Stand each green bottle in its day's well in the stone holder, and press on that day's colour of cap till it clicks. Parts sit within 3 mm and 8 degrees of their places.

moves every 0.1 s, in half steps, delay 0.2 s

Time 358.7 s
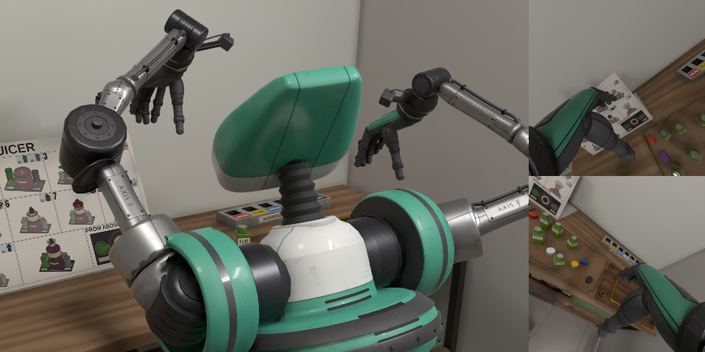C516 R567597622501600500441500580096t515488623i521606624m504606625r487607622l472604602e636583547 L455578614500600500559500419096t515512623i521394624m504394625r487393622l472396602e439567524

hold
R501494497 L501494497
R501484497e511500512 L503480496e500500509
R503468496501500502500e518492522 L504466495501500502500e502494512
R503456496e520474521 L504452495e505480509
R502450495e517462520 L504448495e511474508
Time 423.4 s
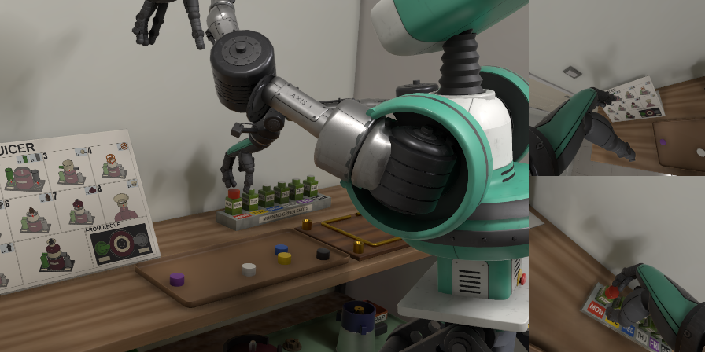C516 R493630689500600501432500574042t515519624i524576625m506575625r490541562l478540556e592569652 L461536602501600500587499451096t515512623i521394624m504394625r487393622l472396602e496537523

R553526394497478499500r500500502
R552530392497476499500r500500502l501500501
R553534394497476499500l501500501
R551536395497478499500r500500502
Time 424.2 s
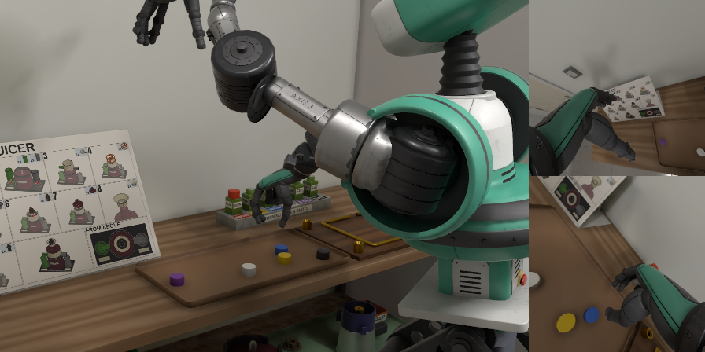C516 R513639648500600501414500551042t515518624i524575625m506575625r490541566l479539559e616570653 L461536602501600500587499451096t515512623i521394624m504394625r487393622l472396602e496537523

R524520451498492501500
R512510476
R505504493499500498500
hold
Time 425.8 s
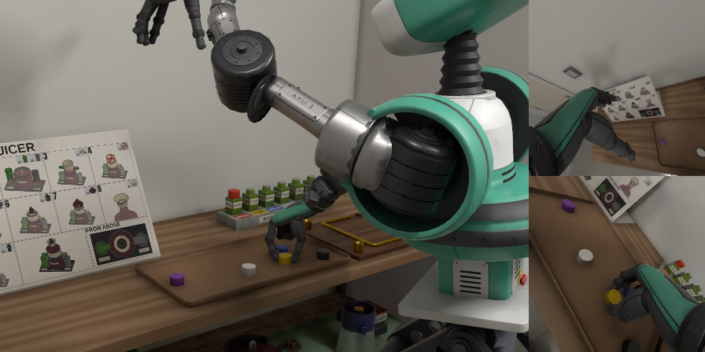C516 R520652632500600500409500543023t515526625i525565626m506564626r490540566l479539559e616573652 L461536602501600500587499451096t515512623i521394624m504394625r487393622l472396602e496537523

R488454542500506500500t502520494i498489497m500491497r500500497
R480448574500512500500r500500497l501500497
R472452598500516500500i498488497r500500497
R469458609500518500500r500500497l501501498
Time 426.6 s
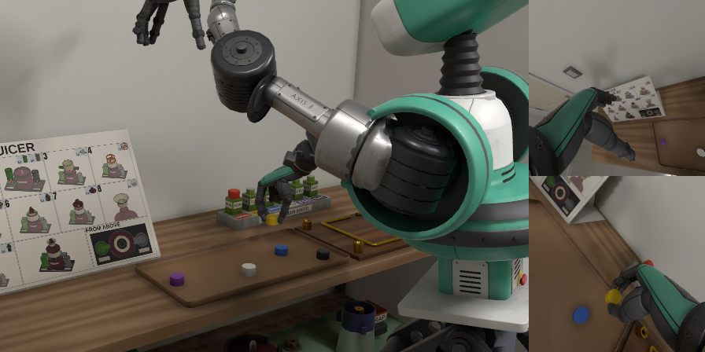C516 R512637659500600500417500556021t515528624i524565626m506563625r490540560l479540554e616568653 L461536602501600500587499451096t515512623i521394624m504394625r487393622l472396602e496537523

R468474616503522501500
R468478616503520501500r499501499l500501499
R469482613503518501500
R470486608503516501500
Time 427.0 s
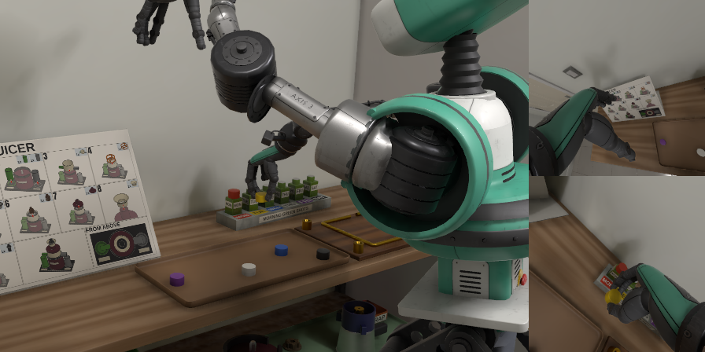C516 R506631683501600500428501569021t515528624i524565626m506563625r491541558l479540552e608568653 L461536602501600500587499451096t515512623i521394624m504394625r487393622l472396602e496537523

R478494584503512501500t502519494r500501499l500501499
R486504555503508501500
R493504526
hold
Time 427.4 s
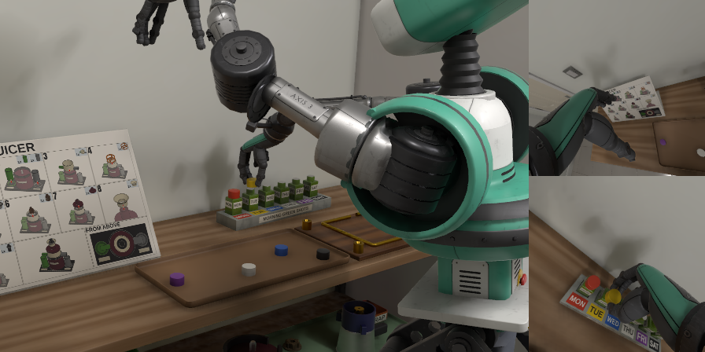C516 R501630702501600499435501576021t515528624i524565626m506563625r490542557l478541551e596569653 L461536602501600500587499451096t515512623i521394624m504394625r487393622l472396602e496537523

hold
hold
hold
hold
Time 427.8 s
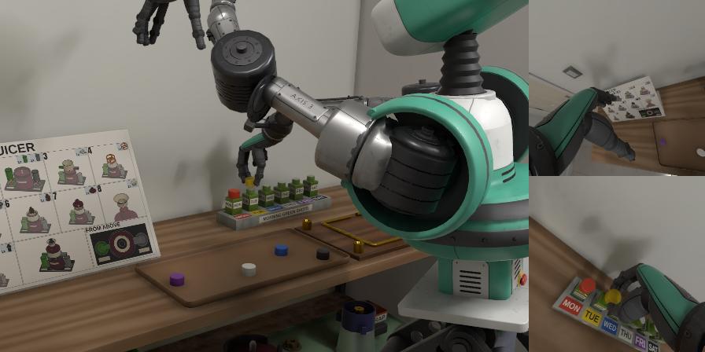C516 R500630704500600500436500577021t515528624i524565626m506563625r490542556l478541551e594569652 L461536602501600500587499451096t515512623i521394624m504394625r487393622l472396602e496537523

hold
R500506500
R497512499e493498499
R497516499
R497516499t501523493i497486495m500490496r500501500
R500520500t503534486i497480492m500485492
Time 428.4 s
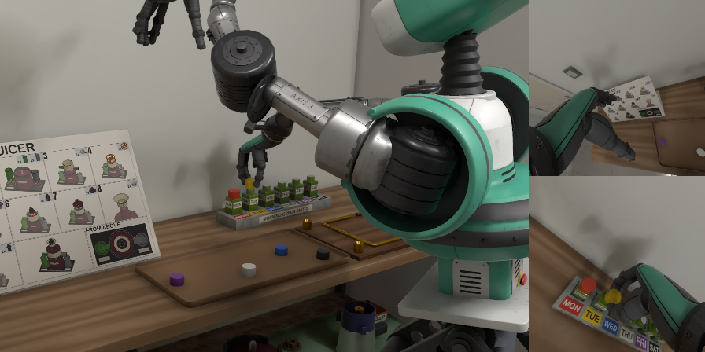C516 R500632704500600500436500577021t515528624i524565626m506563625r490542556l478541551e593569652 L461536602501600500587499451096t515512623i521394624m504394625r487393622l472396602e496537523

R502520499t504535485m500484492
R501520502t505537484i497479492m499482492
R500520500t505534486i496482493m499484493
R500526500t506535485i495481493m499484493r500500499
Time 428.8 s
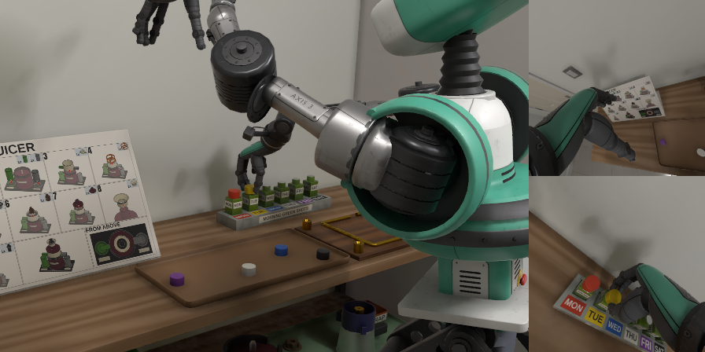C516 R500636704500600500436500577020t514528624i525563625m506563625r490543556l478541551e593570652 L461536602501600500587499451096t515512623i521394624m504394625r487393622l472396602e496537523

R501532502t507537484i495481493m500483493
R501534502
R501538502
hold
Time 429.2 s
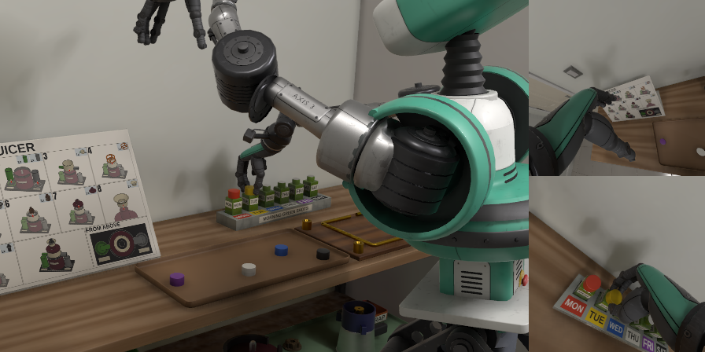C516 R500636704499600501436499577020t513528624i524563625m505562625r490543556l478541551e592571651 L462535601501600500587500451096t515512623i521394624m504394625r487393622l472396602e496537523

hold
hold
R503516501t503520494i499490497m500491496
R503498501t500501500i500499500m500499500
R503496501t500499500i500501500m500501500
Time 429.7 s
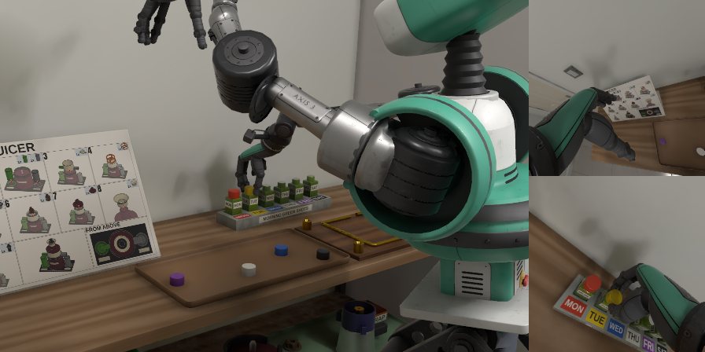C516 R500636704499600501436498577020t513528624i524563625m505562625r490543556l478541551e592571651 L462535601501600500587500451096t515512623i521394624m504394625r487393622l472396602e496537523

Rt500499500i499501500m500501500
Rt500499500i499502500m500502500
R502496499t500498500i500502500m500502500
R500486500t501493500i500509500m500510500r500500503l500500502
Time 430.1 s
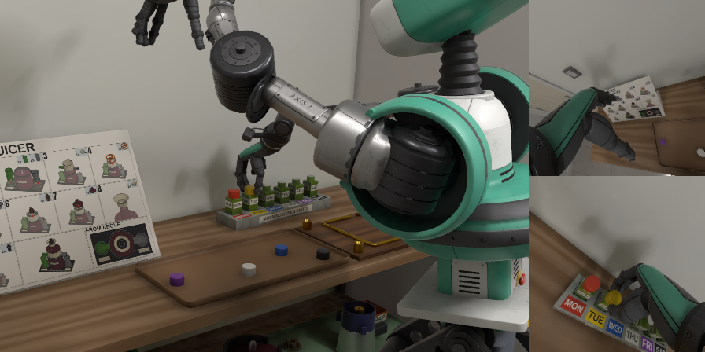C516 R500636704500600500436500576024t513525624i524565626m505564625r490543556l478541551e593571652 L461536603501600500587499451096t515512623i521394624m504394625r487393622l472396602e496537523

R500474496t502493500i500511500m501513500r500499504l500499503
R509468473t502496500i500507500m501508500r500498507l501498506
R518470443l500499503
R525482415497500499500m500499500r500500504e556482507
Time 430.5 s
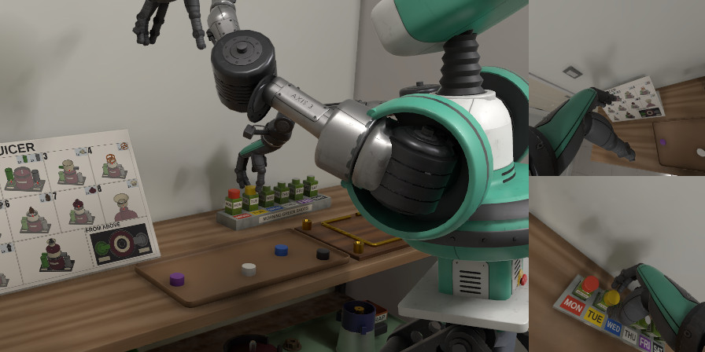C516 R500633704500600500436500577039t513520624i524573626m506573625r490542558l478541552e593570652 L461536602501600500587499451096t515512623i521394624m504394625r487393622l472396602e496537523

R531496398i500499500r500500502l500500502e555486505
R533506390r500500502e551492503
R533514390
R533518390r500500502l500500502
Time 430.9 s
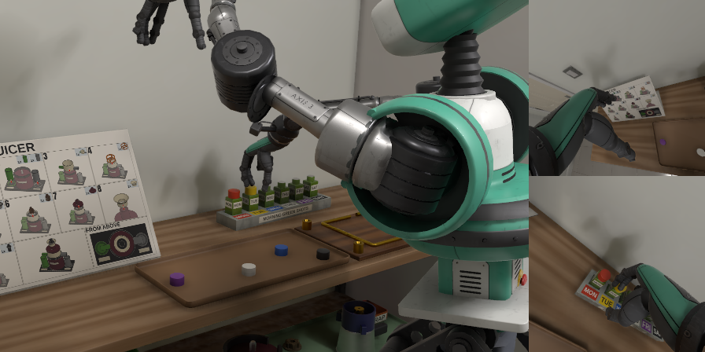C516 R505629689500600500436500577042t515519624i524575626m506575625r490541564l478540556e603567653 L461536602501600500587499451096t515512623i521394624m504394625r487393622l472396602e496537523

R533524390
R533528390
R532532393497498499500l501499501
R531538400
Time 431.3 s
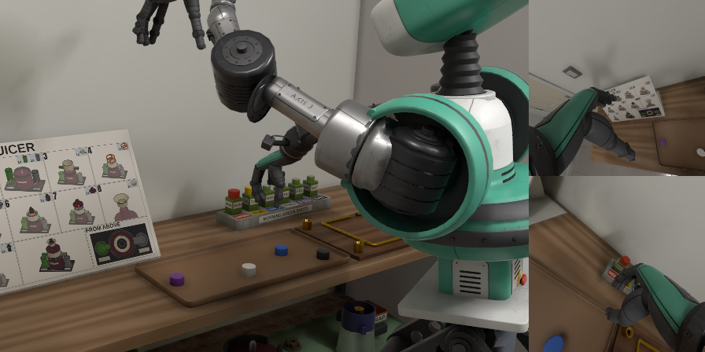C516 R511632667500600501436499577042t515519624i524575626m506575625r490541566l478540559e611567653 L461536602501600500587499451096t515512623i521394624m504394625r487393622l472396602e496537523

R528544411
R519540436e488510499
R510532463
R504518487
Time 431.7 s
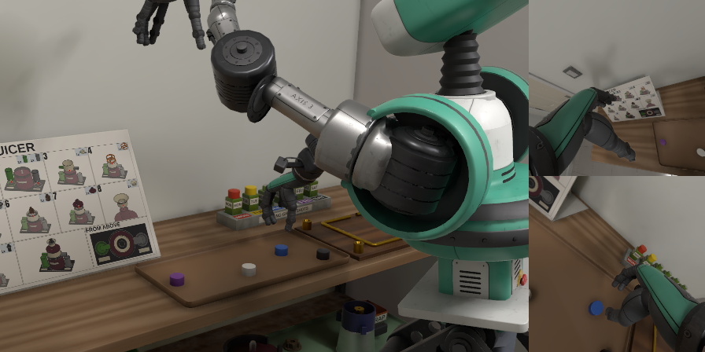C516 R517640646500600501435500576042t515519624i524575626m506575625r490541566l479539560e613570653 L461536602501600500587499451096t515512623i521394624m504394625r487393622l472396602e496537523

R503510496
hold
hold
hold
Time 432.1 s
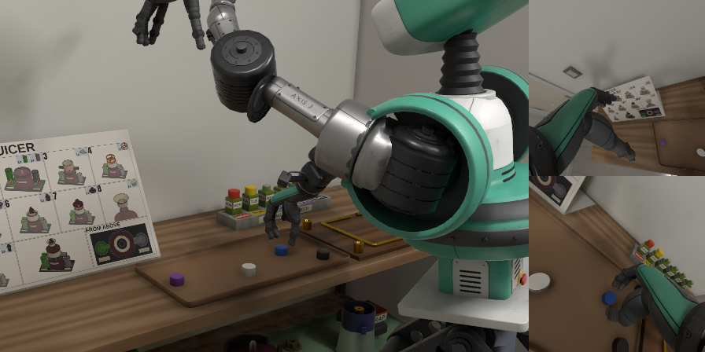C516 R519645642500600500435500576042t515519624i524575626m506575625r490541566l479539560e611571653 L461536602501600500587499451096t515512623i521394624m504394625r487393622l472396602e496537523

R499512507t501502500i500498500m500499500
R499526512t501507499i499495499m500497499r500500498l500501499
R501536511t500505500i500494500m500495500r500499500l500501500
R500536504t500508500i500490500m500490500
R500524500t500509500i500490500m500489500
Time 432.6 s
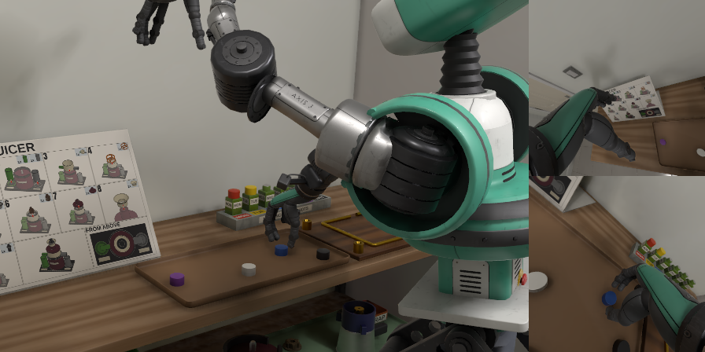C516 R519647643500600500435500576038t515521624i524573625m506574625r490541566l479539560e611572653 L461536602501600500587499451096t515512623i521394624m504394625r487393622l472396602e496537523

Rt500509500i500494500m500495500
Rt500497500i500501499m500495500
R502500499t501506498i499494498m500497499r500501499l500500499
R501488502t502514496i498490497m500494497r500500497l500500497
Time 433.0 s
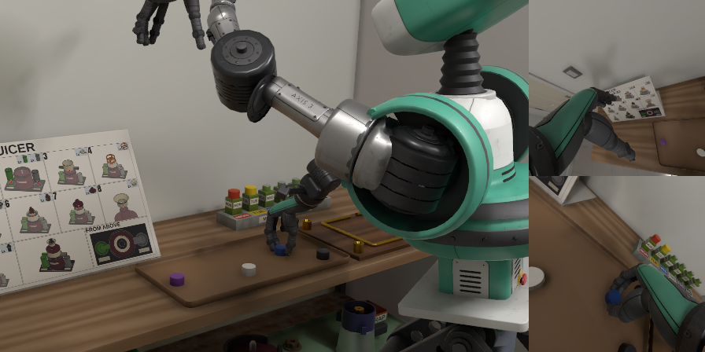C516 R518652644500600500435500576024t514526625i524565626m506565625r490540566l479540560e610574653 L461536602501600500587499451096t515512623i521394624m504394625r487393622l472396602e496537523

R498472510t502519495i499490498m500494497
R495456539t502515496i499492498m500496498r500500497l501500497
R492448567r500500497l501501498
R489450591t501513497m500495498r500500497l501501498
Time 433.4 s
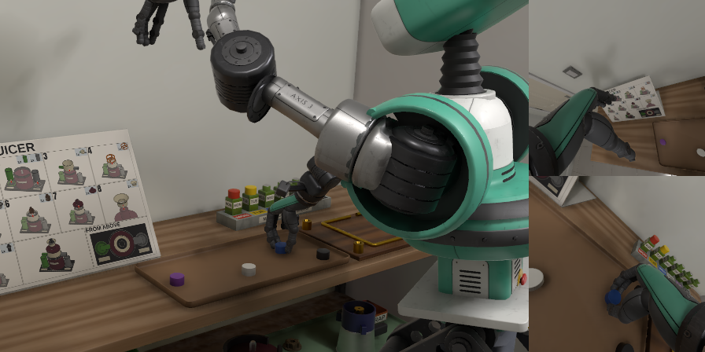C516 R518650644500600500435500576022t515527624i524564625m506563625r490540564l479540557e611573653 L461536602501600500587499451096t515512623i521394624m504394625r487393622l472396602e496537523

R486456604r500500497l500500498
R487462608
R487466608t502516495i498490497m499494497r500500497l500500498e496486502
R486468611t502518495i498489497m499493497l500501498e486486503
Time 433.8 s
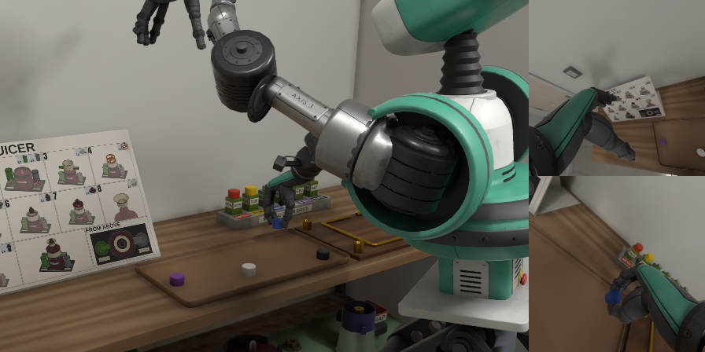C516 R517640661501600500435501576022t515527624i524565626m507564625r491540560l479540555e615569653 L461536602501600500587499451096t515512623i521394624m504394625r487393622l472396602e496537523

R486470611503502501500t502519494m500492497r499501498l500501498
R486474611m500492497
R488476612503500501500i498488496l500501499
R487482610r500501499
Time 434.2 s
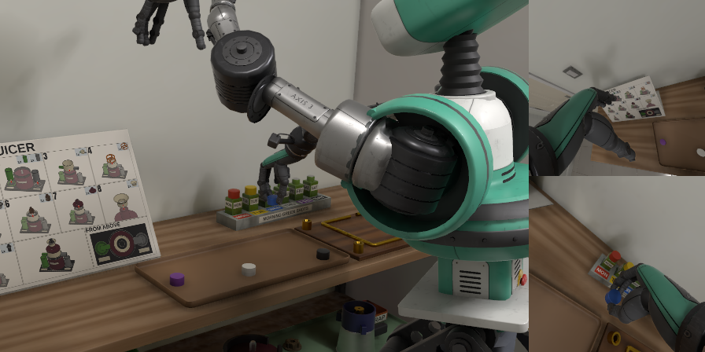C516 R514633684501600499435501576021t515528624i524565626m506563625r490540558l479541552e612567653 L461536602501600500587499451096t515512623i521394624m504394625r487393622l472396602e496537523

R488486603
R491496579
R495504550r500502499
R498506522
